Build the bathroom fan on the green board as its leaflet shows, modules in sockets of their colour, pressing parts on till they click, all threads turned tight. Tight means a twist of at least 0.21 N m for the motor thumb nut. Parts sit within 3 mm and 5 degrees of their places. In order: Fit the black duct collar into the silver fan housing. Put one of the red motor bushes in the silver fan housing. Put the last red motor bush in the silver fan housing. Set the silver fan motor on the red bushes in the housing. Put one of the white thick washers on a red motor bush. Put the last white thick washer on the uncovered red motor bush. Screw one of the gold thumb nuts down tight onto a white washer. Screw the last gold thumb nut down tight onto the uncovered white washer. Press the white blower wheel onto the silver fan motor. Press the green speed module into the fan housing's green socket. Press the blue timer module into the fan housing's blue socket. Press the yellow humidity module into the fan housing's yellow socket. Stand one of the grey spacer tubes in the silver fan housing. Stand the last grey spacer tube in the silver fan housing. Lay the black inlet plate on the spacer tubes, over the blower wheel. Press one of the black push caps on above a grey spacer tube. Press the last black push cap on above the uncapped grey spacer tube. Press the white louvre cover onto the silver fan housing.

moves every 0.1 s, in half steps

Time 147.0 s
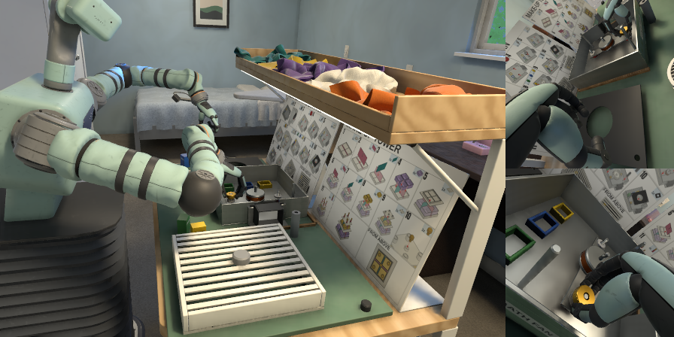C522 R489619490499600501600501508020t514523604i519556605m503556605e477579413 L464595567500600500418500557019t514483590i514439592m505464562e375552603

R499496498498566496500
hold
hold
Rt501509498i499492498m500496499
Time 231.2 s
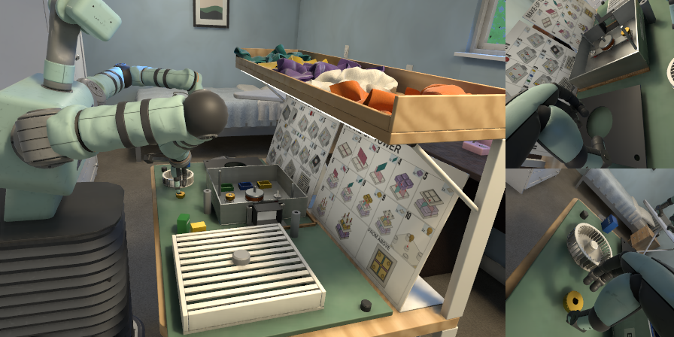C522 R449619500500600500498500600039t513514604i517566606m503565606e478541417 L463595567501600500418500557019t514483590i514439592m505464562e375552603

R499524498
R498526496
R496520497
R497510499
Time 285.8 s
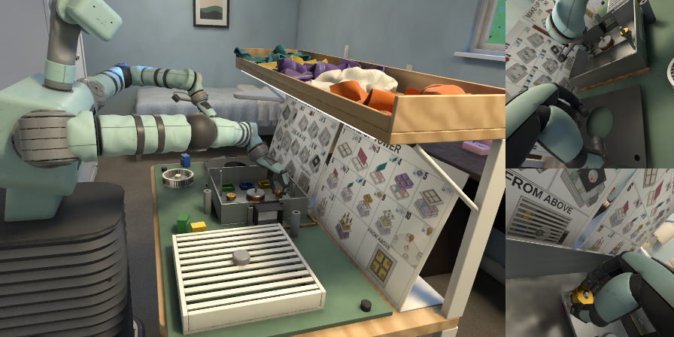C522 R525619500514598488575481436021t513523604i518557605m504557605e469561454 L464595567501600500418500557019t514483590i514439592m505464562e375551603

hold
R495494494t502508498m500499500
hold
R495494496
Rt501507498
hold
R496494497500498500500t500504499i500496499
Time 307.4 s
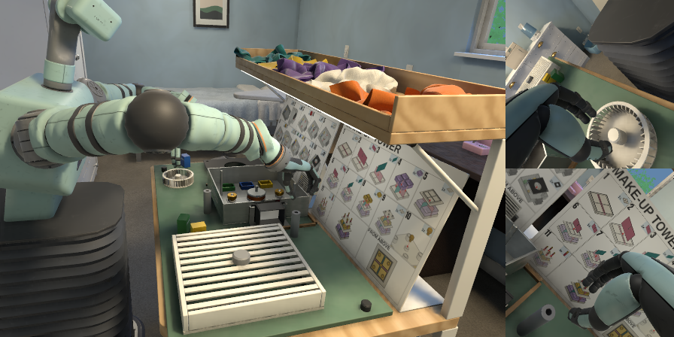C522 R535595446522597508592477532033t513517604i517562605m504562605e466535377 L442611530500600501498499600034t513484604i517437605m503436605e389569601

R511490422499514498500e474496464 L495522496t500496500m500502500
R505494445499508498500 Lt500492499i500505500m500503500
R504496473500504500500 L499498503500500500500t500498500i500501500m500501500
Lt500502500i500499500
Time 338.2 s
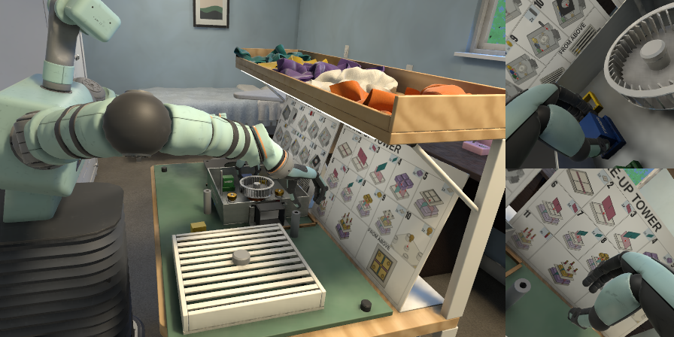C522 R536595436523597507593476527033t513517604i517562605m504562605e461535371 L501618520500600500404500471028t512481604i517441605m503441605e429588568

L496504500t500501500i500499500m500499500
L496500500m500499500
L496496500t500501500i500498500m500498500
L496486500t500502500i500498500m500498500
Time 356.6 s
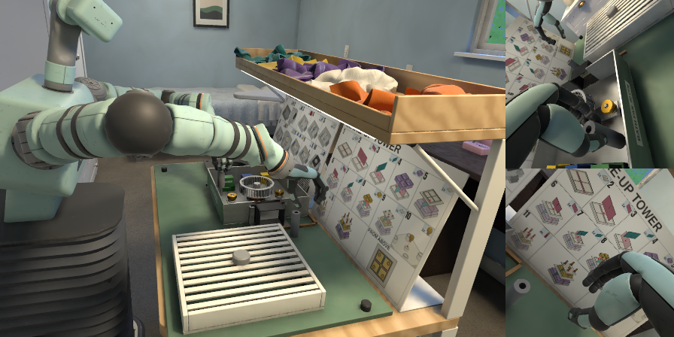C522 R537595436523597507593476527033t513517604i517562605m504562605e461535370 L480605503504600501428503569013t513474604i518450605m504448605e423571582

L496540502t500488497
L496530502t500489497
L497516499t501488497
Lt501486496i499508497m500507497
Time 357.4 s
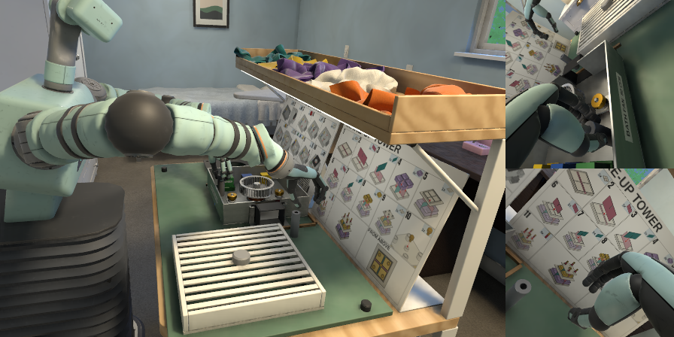C522 R536595437523597507593476527033t513517604i517562605m504562605e461535371 L480611503504600501428502569013t513475604i518450605m503448605e422576582

R485506541 Lt500501500i500499500m500499500
R480518558 Lm500498500
R479528563 L496492502t500501500i500498500m500498500
R484534547 L498478501t500502500i500498500m500498500
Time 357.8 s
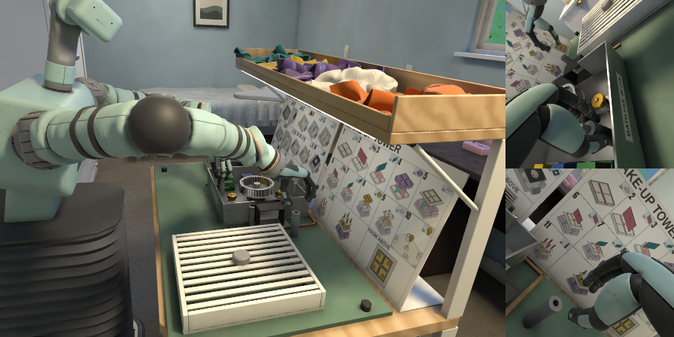C522 R533601449523597506593476527033t513517604i517562605m504562605e466537377 L480610504504600501428502569017t512476604i518448605m503445605e422575582

R490536523 L497464504t500505500i500493500m500495500
R495522507 L494454519500496500500t500511500i500487500m500490500
L489452540499490503500t500515500i500484500m500485500
L482454570498484505500t500518500i500482500m500483500
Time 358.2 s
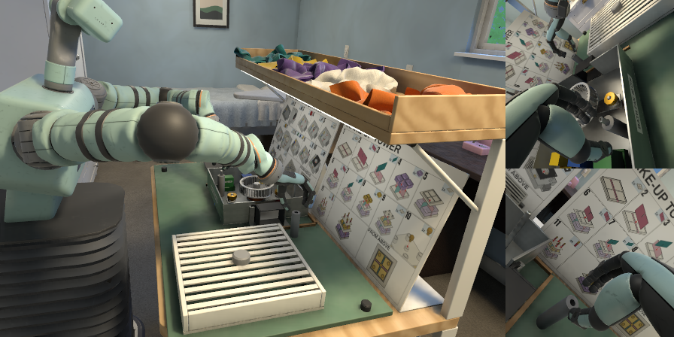C522 R532605451523597507593476527033t513517604i517562605m504562605e469540380 L478601510503600501425502566043t512489604i518433605m503433606e420569585

L478458592498480505500t500518500i500482500m500482500
L480466587500482504500t500515500i500485500m500485500
L484476565500488504500
L491486534499494503500
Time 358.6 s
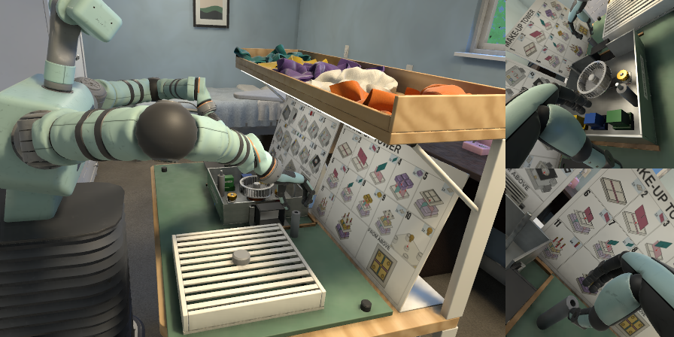C522 R532605451523597507593476527033t513517604i517562605m504562605e469540380 L475595526500600500418500557078t512506605i518415605m503416606e408562594

hold
hold
hold
hold
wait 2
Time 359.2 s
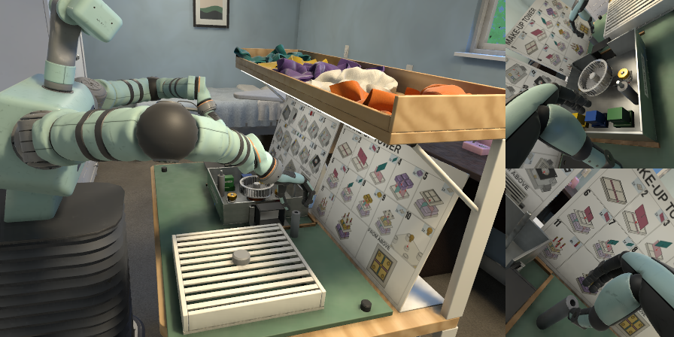C522 R532605451523597507593476527033t513517604i517562605m504562605e469540380 L475595527500600500417500556079t512506604i518415605m503415606e407561595

hold
hold
R496512502
R495528503
R496532502e510518511
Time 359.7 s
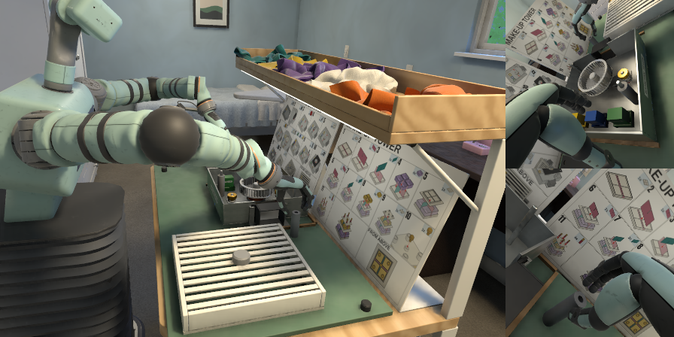C522 R532609451523597506593476527033t513517604i517562605m504562605e470542380 L475595527500600500417500556079t512506604i518415605m503415606e407561595

R498526501e508510512
R497514499e505510506
Re503502505
hold
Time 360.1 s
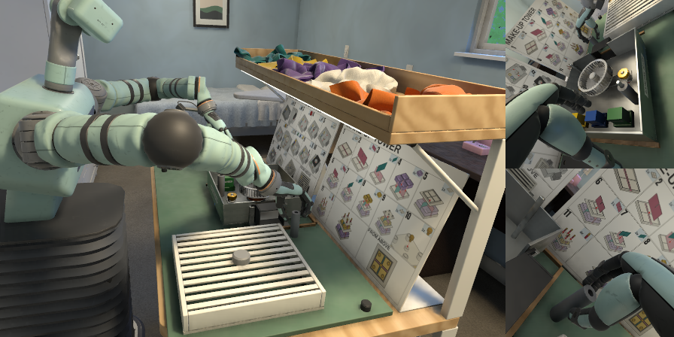C522 R532612451523597507593476527033t513517604i517562605m504562605e470543381 L475595527500600500417500556079t512506604i518415605m503415606e407561595

hold
hold
L499498498
Rt500505500i500495500m500495500
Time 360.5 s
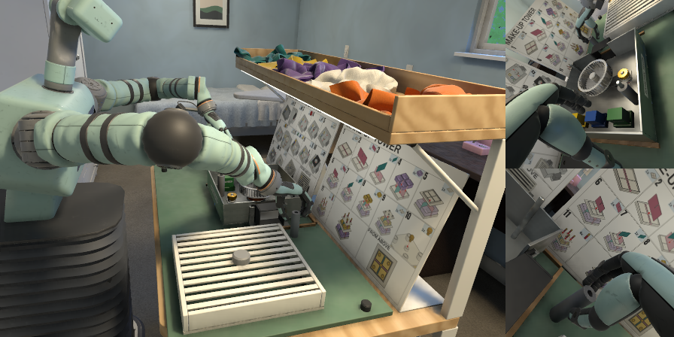C522 R532613451523597507593476527033t513517604i517562605m504562605e470543381 L475595527500600500417500556079t512506604i518415605m503415606e407561595

Rt500511500i500490500m500489500
Rt500511500i500489500m500489500
Rt500503500i500498500m500499500
Rt501508497i500496498m500499498
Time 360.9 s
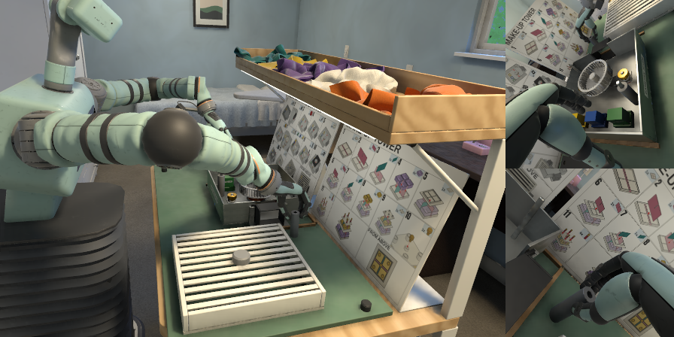C522 R532612451523597507593476527018t513524605i518555605m504555605e470543381 L475595527500600500417500556079t512506604i518415605m503415606e407561595

Rt501515495i500492497m500497498
Rt501515495i500490497m500495498
Rt501514496i499490497
Ri499490497m500494498
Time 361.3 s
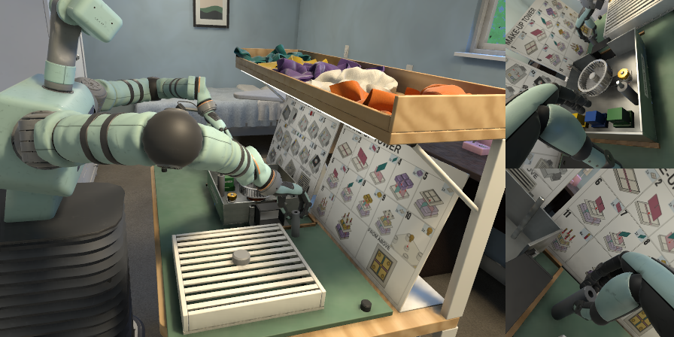C522 R532613451523597507593476527014t513527604i518553605m503554605e470543381 L475595527500600500417500556079t512506604i518415605m503415606e407561595

hold
Rt501514495
R498484501
R498460501
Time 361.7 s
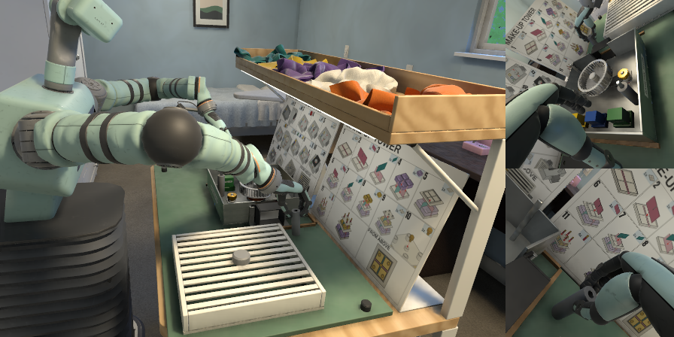C522 R532610452523597506593476527014t513527604i518553605m503553604e470542381 L475595527500600500417500556079t512506604i518415605m503415606e407561595

R498434505
R499412512
R500404527499500503500
R502408546498500505500
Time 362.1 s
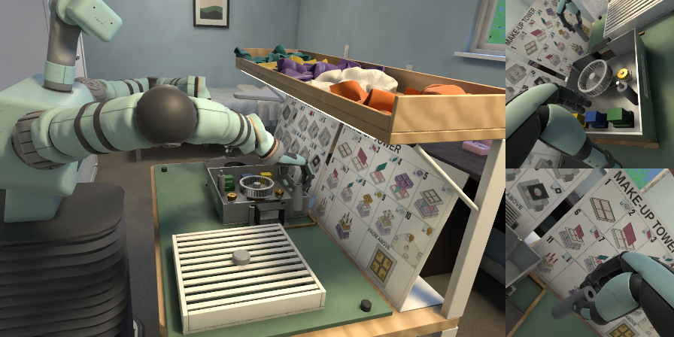C522 R532592456522597506594477527014t513527604i518553605m503554604e468534381 L475595526500600500417500556079t512506604i518415605m503415606e407561595

R502428569498500505500
R504456590497500506500e524478585
R504478599497500508500e527486603
R502494600499500507500
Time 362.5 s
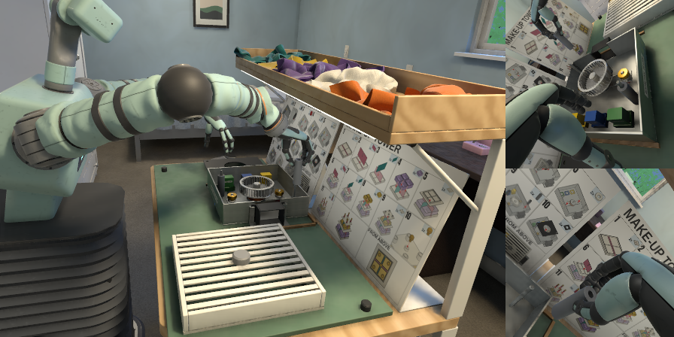C522 R534585476515599504595484527014t513527604i518553605m503554604e472528398 L475595527500600500417500556079t512506604i518415605m503415606e407561595

R502508582498500505500
R501520554499500503500
R499520528
R498510510
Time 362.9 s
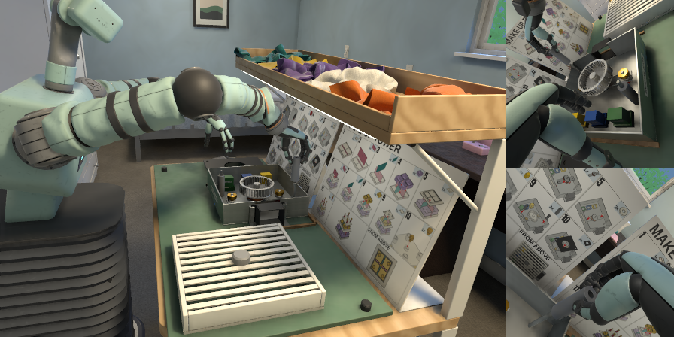C522 R534589487513599504595486527014t513527604i518553605m503554604e475531411 L475595527500600500417500556079t512506604i518415605m503415606e407561595

hold
hold
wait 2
R498498496
R500498496
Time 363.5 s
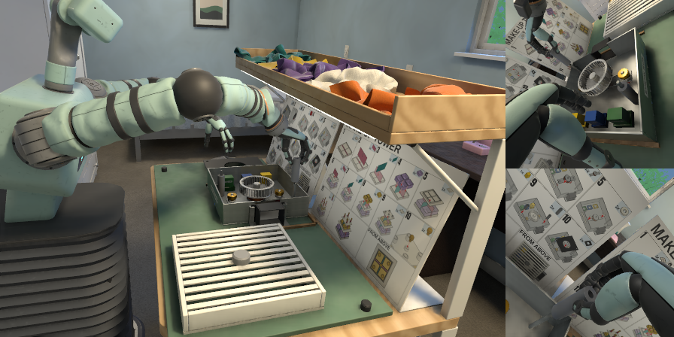C522 R534589487513599504595486527014t513527604i518553605m503554604e475531411 L475595527500600500417500556079t512506604i518415605m503415606e407561595

hold
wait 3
R496498500
R496500500
R497504499
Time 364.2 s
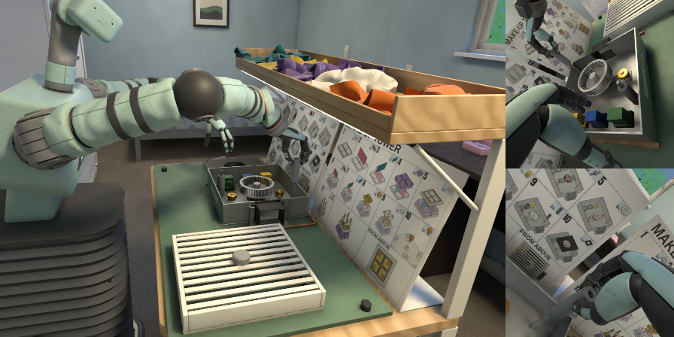C522 R534589487513599504595486527014t513527604i518553605m503554604e476531411 L475595527500600500417500556079t512506604i518415605m503415606e407561595

R499506498
R499506498
R496506497
R496508497
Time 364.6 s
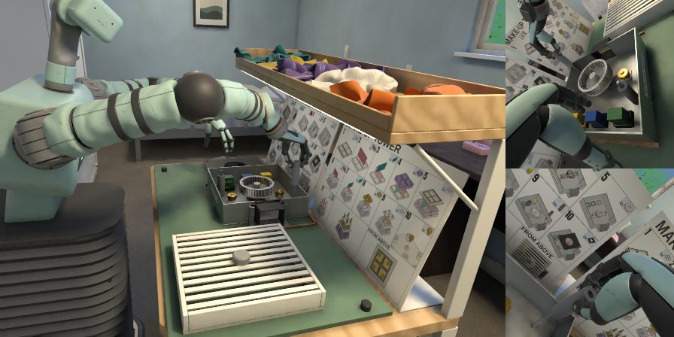C522 R534591487513599504595486527014t513527604i518553605m503554604e476532411 L475595527500600500417500556079t512506604i518415605m503415606e407561595

hold
R497500499
hold
hold
hold
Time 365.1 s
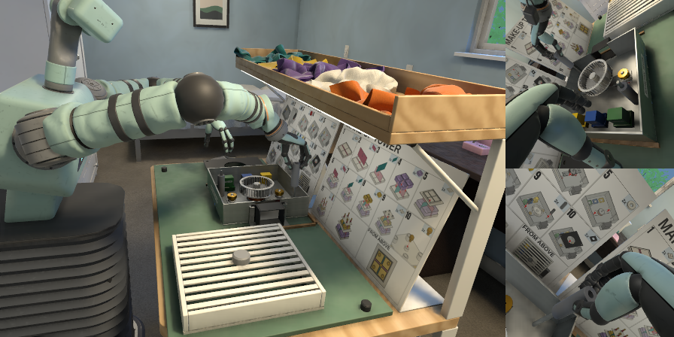C522 R534592487514599504595486527014t513527604i518553605m503554604e476533412 L475595527500600500417500556079t512506604i518415605m503415606e407561595

R499514498
R499532498
R496542497
R497544499
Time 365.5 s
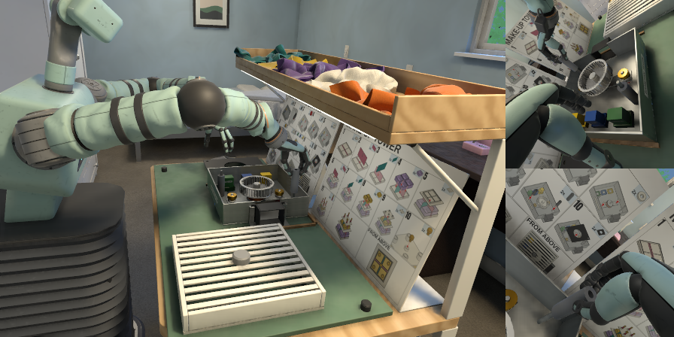C522 R534599486513599504595486527014t513527604i518553605m503554604e477536412 L475595527500600500417500556079t512506604i518415605m503415606e407561595

R497548499e506526512
R496546497
R496538497
R497530499t500514496i499490497m501495499
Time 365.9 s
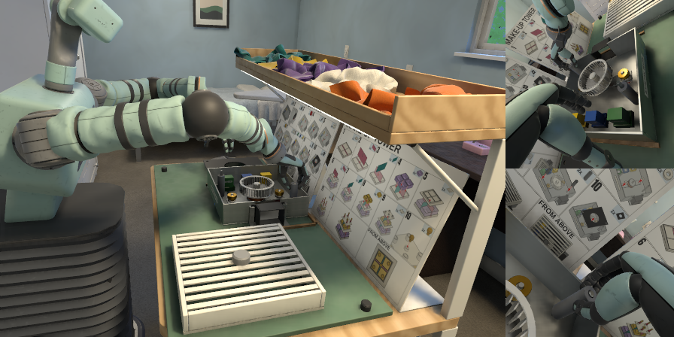C522 R534609487514599504595486527014t513527604i518553605m503554605e478541414 L475595527500600500417500556079t512506604i518415605m503415606e407561595

R496516497
hold
hold
Rt500510496i499492497m501496498 L496498518501482502500
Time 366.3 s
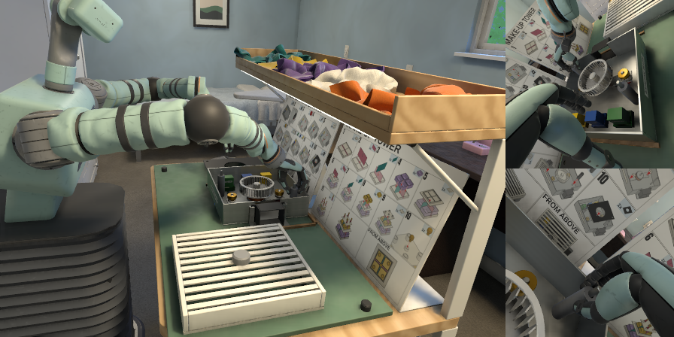C522 R534612486514599504595486527014t512527604i518553605m503554605e479543414 L475595527500600500417500556079t512506604i518415605m503415606e407561595

Rt500503499i500497499m500498499 L493502539502464504500
R497496499t500499500i500501500m500501500 L489504557502450504500
R497492499t500499500i500501500m500501500 L487506570503440505500
R497474499t500498500i500502500m500502500 L486510577503434505500
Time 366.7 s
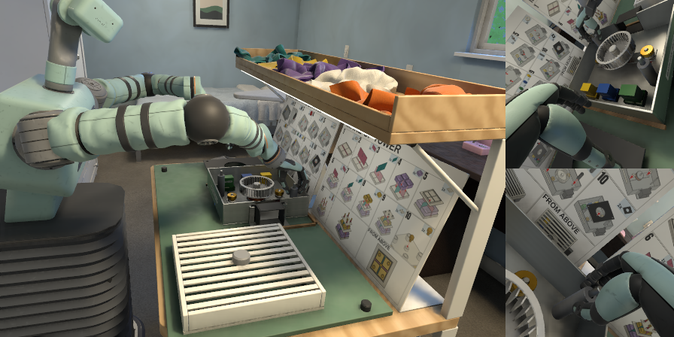C522 R534611487513599504595486527017t512525604i518555605m503556605e479543414 L473597539497600500403497524079t512506604i518415605m503415606e400557598

R499458494t500498500i500502500m500502500 L489520578501434506500
R499456476499502503500t500497500i500503500m500503500 L489546571501438506500
R497462452499506503500i500502500m500502500 L490568559501448506500
R500470421498510505500t501497500i500501500m500501500e488476443 L494570537502468504500
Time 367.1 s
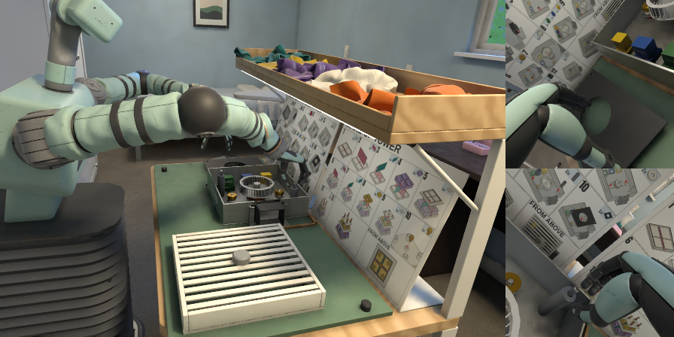C522 R534603481513599503596487525023t512523604i518558605m503559605e477538408 L471607555492600498403492478079t512506604i518415605m503415606e395557600

R499478394497512508500e484476430 L496558513501486502500
R497482382497514508500e478482419 L498532501
R498482379497514508500e475486418
R498482379497514508500e470490425
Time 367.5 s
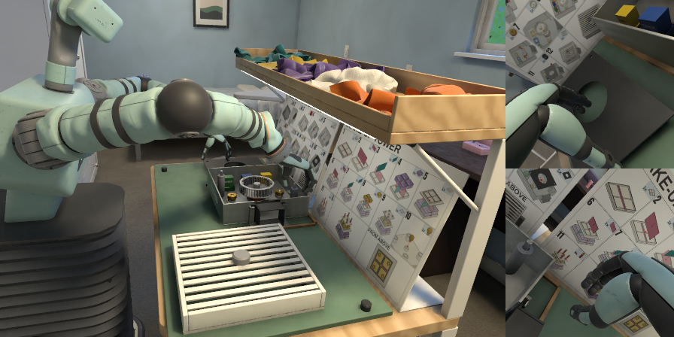C522 R534599458508600501598492516025t513521604i518558605m503559605e472533391 L471615557491600497404491472079t512506604i518415605m503415606e395561600

R497482382497514508500e465488428
R498484384498514510500
R498482388500514509500
R497488407499512507500
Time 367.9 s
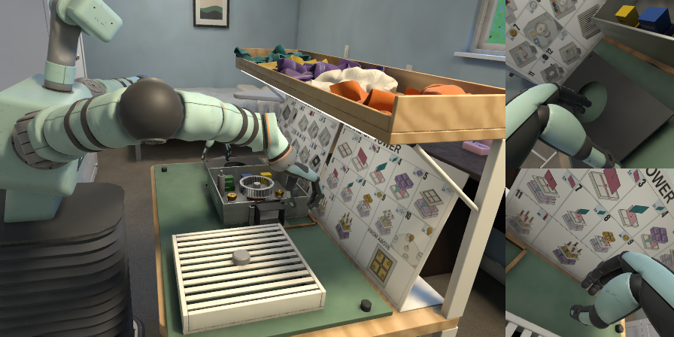C522 R533596433502600501600498506025t513521604i518558605m503559605e463531375 L471615556491600497404491472079t512506604i518415605m503415606e395561600

R499490433497510504500
R499492464
L498498501
hold
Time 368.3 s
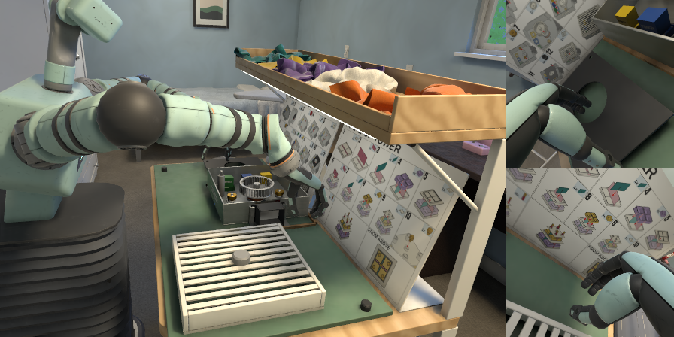C522 R533595423500600500600500502025t513521604i518558605m503559605e459532370 L471615556491600497404491472079t512506604i518415605m503415606e395561600

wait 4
R498496501
hold
hold
L497516499
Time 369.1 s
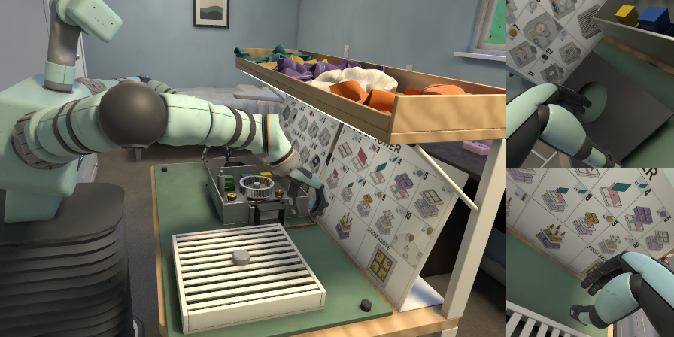C522 R533595424500600500600500502025t513521604i518558605m503559605e459532370 L471615556491600497404491472079t512506604i518415605m503415606e395561600

L497536499
L497540499
L498532501
L497518499
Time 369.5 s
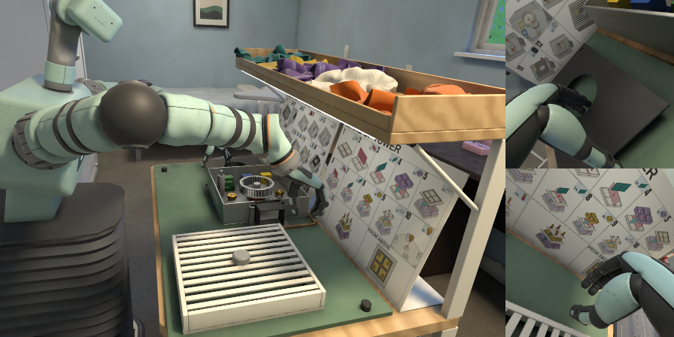C522 R533595424500600500600500502025t513521604i518558605m503559605e459532370 L471623557491600498404491473079t512506604i518415605m503415606e395566599

L497504499
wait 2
Lt500498500i500503500m501502500
Lt500492500i500508500m501507500
Lt500489500i500511500m500511500
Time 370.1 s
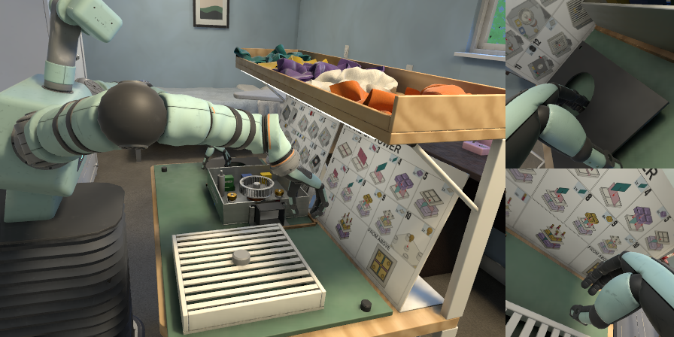C522 R533595424500600500600500502025t513521604i518558605m503559605e459532370 L471624557491600497404491472072t512503605i518419606m504418606e395566599

Lt500490500i500511500m500511500
Lt500502500i500497500m500511500
Lt501496500i500501500m500498499
Lt501490501i499504500
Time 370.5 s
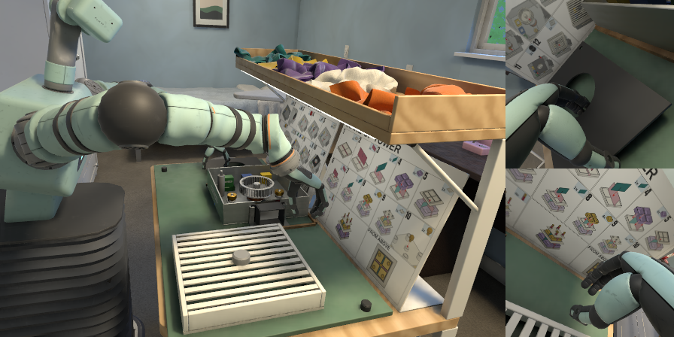C522 R533595424500600500600500502025t513521604i518558605m503559605e459532370 L471624557491600497404491472065t513502604i518422606m504426606e395566599

Lt500486501i499506500m500497499
Li500507500m500503500
Lt500491500m500505500
hold
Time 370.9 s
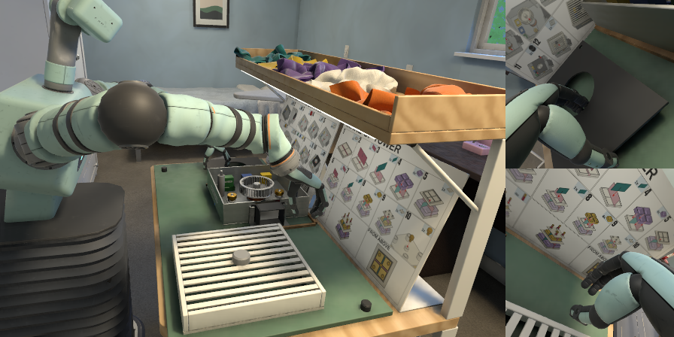C522 R533595424500600500600500502025t513521604i518558605m503559605e459532370 L471624557491600497404491472062t512498605i518423605m503424605e395566599

Lm500503500
hold
L497492499
L498470496
L501446493
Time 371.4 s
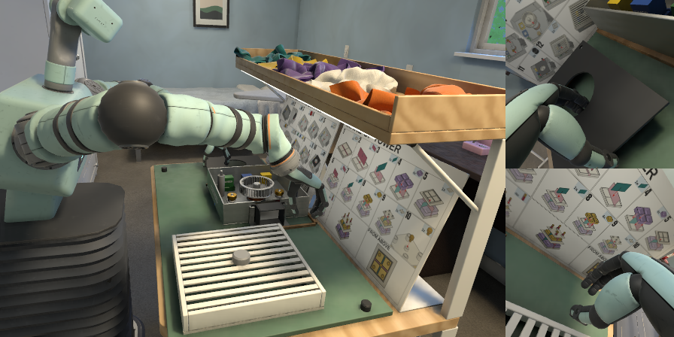C522 R533595424500600500600500502025t513521604i518558605m503559605e459532370 L471620556491600497404491472062t512499604i518424605m503424605e395565599

L505424475
L510414454
L519422432501500497500
R497498499 L525440413
